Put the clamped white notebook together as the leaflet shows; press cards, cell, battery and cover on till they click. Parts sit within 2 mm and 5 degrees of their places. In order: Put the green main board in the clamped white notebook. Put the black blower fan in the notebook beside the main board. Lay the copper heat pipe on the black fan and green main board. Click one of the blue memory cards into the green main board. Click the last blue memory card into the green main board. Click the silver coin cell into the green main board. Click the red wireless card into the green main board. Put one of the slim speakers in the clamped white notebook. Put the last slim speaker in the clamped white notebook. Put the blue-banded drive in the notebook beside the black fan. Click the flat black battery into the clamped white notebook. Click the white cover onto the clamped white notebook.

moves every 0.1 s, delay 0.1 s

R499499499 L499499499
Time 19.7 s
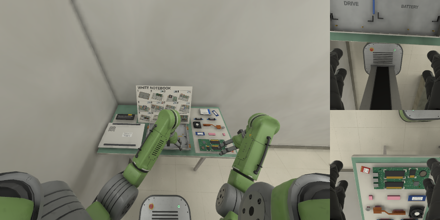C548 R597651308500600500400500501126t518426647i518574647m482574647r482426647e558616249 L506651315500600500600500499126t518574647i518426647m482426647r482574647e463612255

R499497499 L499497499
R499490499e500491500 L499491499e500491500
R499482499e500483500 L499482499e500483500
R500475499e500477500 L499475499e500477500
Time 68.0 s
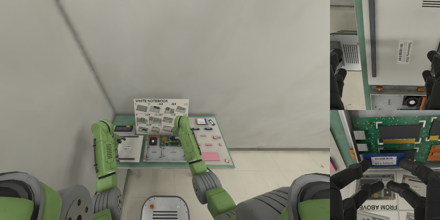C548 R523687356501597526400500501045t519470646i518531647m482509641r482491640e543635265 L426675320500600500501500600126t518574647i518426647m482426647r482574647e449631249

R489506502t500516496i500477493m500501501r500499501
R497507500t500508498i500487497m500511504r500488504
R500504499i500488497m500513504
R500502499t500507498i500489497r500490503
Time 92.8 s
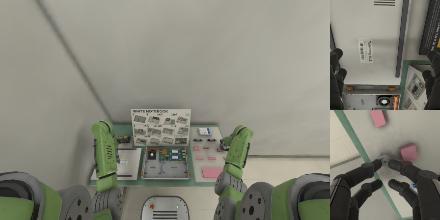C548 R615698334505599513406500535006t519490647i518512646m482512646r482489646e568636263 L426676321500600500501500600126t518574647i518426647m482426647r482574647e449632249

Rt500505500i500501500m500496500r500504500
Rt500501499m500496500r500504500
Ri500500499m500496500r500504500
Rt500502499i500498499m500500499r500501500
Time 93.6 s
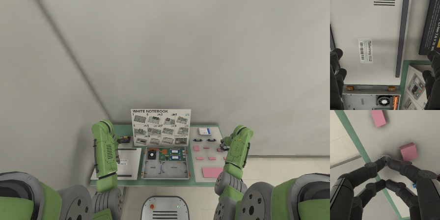C548 R615698335505599513406500535003t519493647i518513647m482506645r482495645e568636263 L426676321500600500501500600126t518574647i518426647m482426647r482574647e449632249

R499497499
R499492499t500523486
R498483499
R495476498
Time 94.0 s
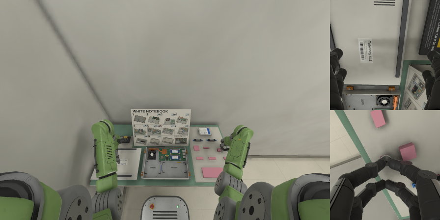C548 R614696334505599513406500535003t519494647i518513647m482505645r482495645e567636262 L426676321500600500501500600126t518574647i518426647m482426647r482574647e448632249

R483478497500499500500
R466487495500497500500
R453495494500496500500
R448498493500496501500
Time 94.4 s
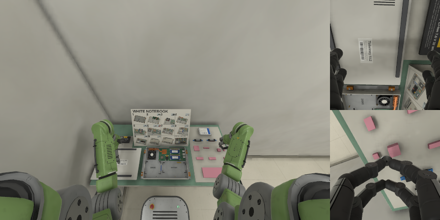C548 R604688333505599513405500532003t519494646i518513647m482505645r482495645e561637257 L426676320500600500501500600126t518574647i518426647m482426647r482574647e448631249

R447500493500496501500
R448500493500495500500
R448500493500495501500
R448500493500495501500
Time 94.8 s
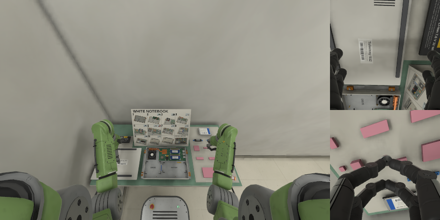C548 R581688330504599514403501526003t519494646i518514647m482505645r482495645e554639249 L426676321500600500501500600126t518574647i518426647m482426647r482574647e449632249

R448500493500495501500
R448500493500496501500
R448500493500496501500
R448500493500495501500
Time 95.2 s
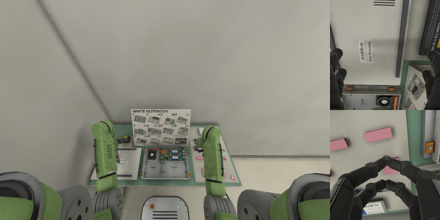C548 R558688328503599514402501519003t519494646i518514647m482505645r482495645e551639243 L426676321500600500501500600126t518574647i518426647m482426647r482574647e449632249

R448500493500495501500
R448499493500496501500
R448499493500496501500
R448500494500495501500
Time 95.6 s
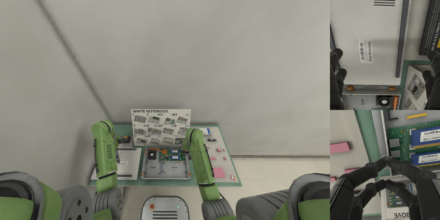C548 R536688325503599514401501513003t519494646i518514647m482505645r482495645e550640242 L426676321500600500501500600126t518574647i518426647m482426647r482574647e449632249

R448500494500495501500
R448500493500495501500
R450499494500496501500
R455499495500496501500
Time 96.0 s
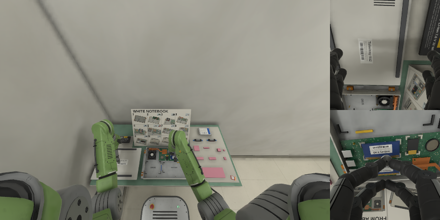C548 R513688322502599514400501506003t519494646i518514647m482505645r482495645e546640247 L426676321500600500501500600126t518574647i518426647m482426647r482574647e449632249

R463501495500497502500
R471504496500497501500
R481505497500498501500
R491507498
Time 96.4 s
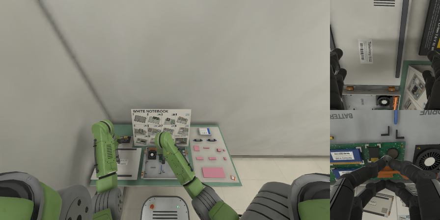C548 R498689321501599514400501501003t519494646i518514647m482505645r482495645e542640250 L426676321500600500501500600126t518574647i518426647m482426647r482574647e449632249

R498506499
hold
R501501499
hold
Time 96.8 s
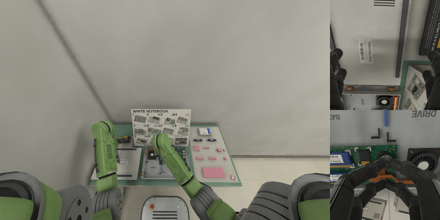C548 R497691321500599514400500501003t519494646i518514647m482505645r482495645e542640250 L426676321500600500501500600126t518574647i518426647m482426647r482574647e449632249

hold
hold
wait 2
R502500499
hold
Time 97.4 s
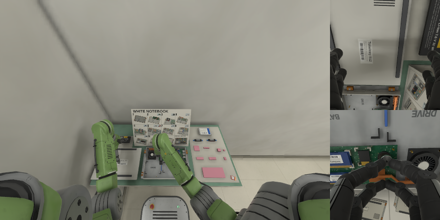C548 R497692321500599514400500501003t519494646i518514647m482505645r482495645e542640250 L426676321500600500501500600126t518574647i518426647m482426647r482574647e449632249

hold
hold
R502501500
R503503500500499500500
R502504500
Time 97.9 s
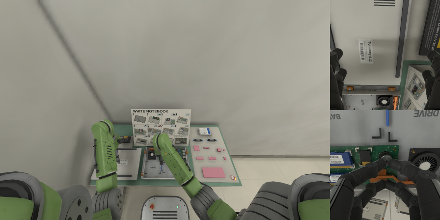C548 R497693321500599514400500500003t519494646i518514647m482505645r482495645e542640250 L426676321500600500501500600126t518574647i518426647m482426647r482574647e449632249

R501504499
R501504499
R501503499
hold
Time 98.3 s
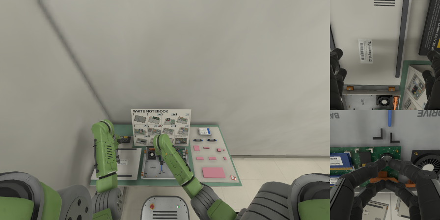C548 R498694321500599514400500500003t519495646i518514647m482505645r482495645e542641250 L426676321500600500501500600126t518574647i518426647m482426647r482574647e449632249

R501501499
hold
hold
R501503499
R500505499
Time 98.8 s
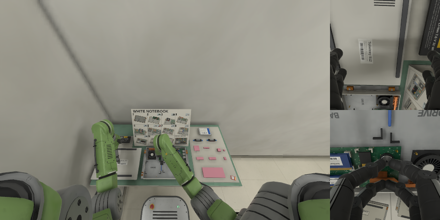C548 R498694321500599514400500500003t519495646i518514647m482505645r482495645e542641250 L426676321500600500501500600126t518574647i518426647m482426647r482574647e449632249

R501506499
R502507499
R502509499
R501511499
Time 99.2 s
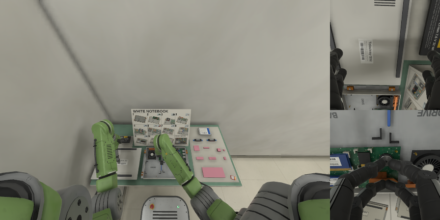C547 R497695322499599514400499500003t519494646i518513647m482505645r482495645e542641251 L426676321500600500501500600126t518574647i518426647m482426647r482574647e449632250

R502513499
R502515499
hold
L500500502
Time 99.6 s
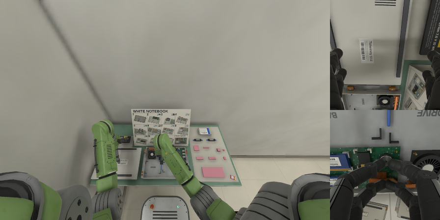C547 R497695323499599514400499500003t519493646i518513646m482505645r482495645e542641252 L426676321500600501501499600126t518574647i518426647m482426647r482574647e449632250

R502511498
R502508498
R502505499
R502502498
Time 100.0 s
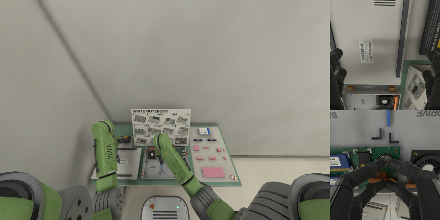C547 R497695322499599513400499500003t519493646i518513647m482505645r482495645e542641251 L426676321500600500501500600126t518574647i518426647m482426647r482574647e449632250

R502501498
hold
hold
R502501499t499520489i500470484m500476486r500524485
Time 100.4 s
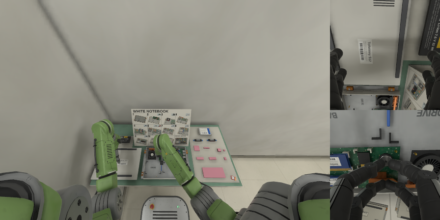C548 R497695321499599514400499500003t519493646i518513647m482505645r482495645e543641250 L426676321500600500501500600126t518574647i518426647m482426647r482574647e449631249

R502499499t499508495i500483492m500490494r500510493
R502495499t499493499i500500498m500507500r500492500
R503490499500501499500t499488501i500506500m500514502r500486502
R509484500500503499500t500486501i500507500r500487502
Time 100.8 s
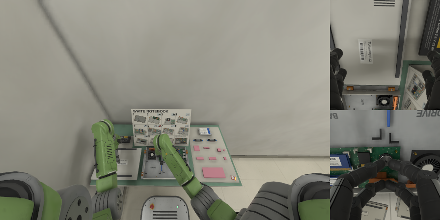C548 R498693321500599514400500501006t519491645i518513646m482508644r482492645e543641250 L426676321500600500501500600126t518574647i518426647m482426647r482574647e449631249

R516482500501507500500t500492501
R526488501502512499500t500498500i500503500
R535496502502516499500m500501500
R539500503502517499500
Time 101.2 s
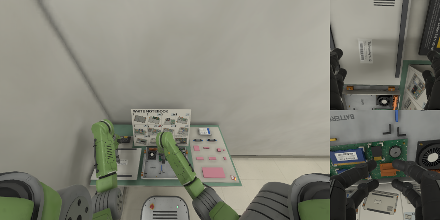C548 R506688322503599516401500514023t519480646i518519646m482519647r482481647e545640247 L426676321500600500501500600126t518574647i518426647m482426647r482574647e449631249

R540500503502518498500i500499500
R541500503502518498500
R540500503502518498500
R540500502502519498500
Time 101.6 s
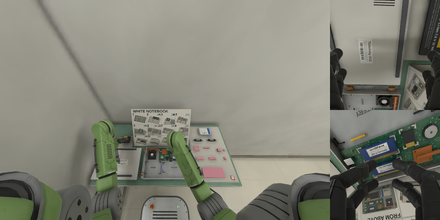C548 R524688323508598517408501540022t518481646i518519646m482519646r482481647e549641243 L426676321500600500501500600126t518574647i518426647m482426647r482574647e449631249

R540500502503519498500
R540500502503518498500
R540500501502518498500
R540499499502518498500
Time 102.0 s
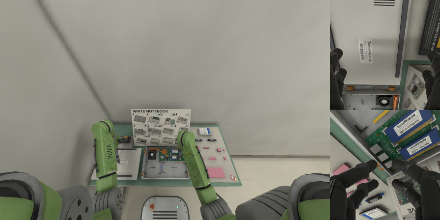C548 R541688325515597517423501564022t518481646i518519646m482519646r482481647e550642240 L426676321500600500501500600126t518574647i518426647m482426647r482574647e449631249

R540500495502518498500
R540500490502518498500
R539500486501518497500
R540500482501519497500
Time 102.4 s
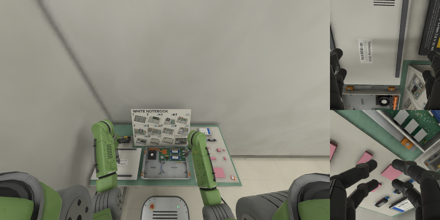C548 R559688322521597514443500582022t518481646i518519646m482519646r482481647e551642237 L426676321500600500501500600126t518574647i518426647m482426647r482574647e449631249

R540499479501519497500
R539500476501518497500
R539500474500518497500
R540500472500518497500
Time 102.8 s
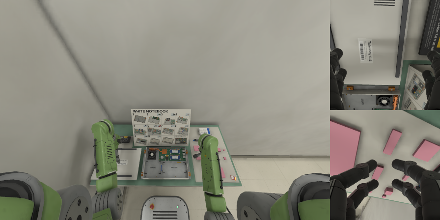C548 R576688312528596509468501595022t518481646i518519646m482519646r482481647e550642231 L426676321500600500501500600126t518574647i518426647m482426647r482574647e449631249

R540499472500518497500
R539500472500518497500
R540500472500519496500
R540500472500518496500
